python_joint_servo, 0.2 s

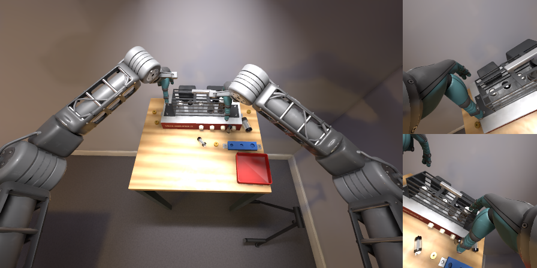R joints 68 28 -61 94 41 -87 56, 631 -86 185, 0 4 -100, 100 -2 0, 94, tips 15 -8 124, 24 101 125, 7 102 126, -10 40 66. L joints 76 28 -69 73 50 -71 44, 719 145 173, 0 -4 -100, -100 1 0, 94, tips 15 8 124, 24 -101 125, 6 -101 125, -10 -40 66. Torso joints 400. Head 1 59. Camera 228 1 649, 51 1 -86, 2 -100 0
right.servo_j([1.194, 0.487, -1.070, 1.640, 0.719, -1.510, 0.976])
right.gripper.move(0.094)
right.move_thumb(0.015, -0.008, 0.124)
right.move_index(0.024, 0.101, 0.125)
right.move_middle(0.007, 0.102, 0.126)
right.move_ring(-0.010, 0.040, 0.066)
left.servo_j([1.329, 0.490, -1.197, 1.279, 0.879, -1.239, 0.761])
left.gripper.move(0.094)
left.move_thumb(0.015, 0.008, 0.124)
left.move_index(0.024, -0.101, 0.125)
left.move_middle(0.006, -0.101, 0.125)
left.move_ring(-0.010, -0.040, 0.066)
torso.move(0.400)
head.move(0.016, 1.031)

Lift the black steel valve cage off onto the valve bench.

right.servo_j([1.266, 0.409, -1.090, 1.410, 0.743, -1.428, 0.862])
right.gripper.move(0.093)
right.move_thumb(0.015, -0.007, 0.125)
left.servo_j([1.342, 0.422, -1.225, 1.276, 0.832, -1.283, 0.814])
left.move_thumb(0.015, 0.008, 0.125)
left.move_ring(-0.010, -0.040, 0.065)
head.move(0.014, 1.029)
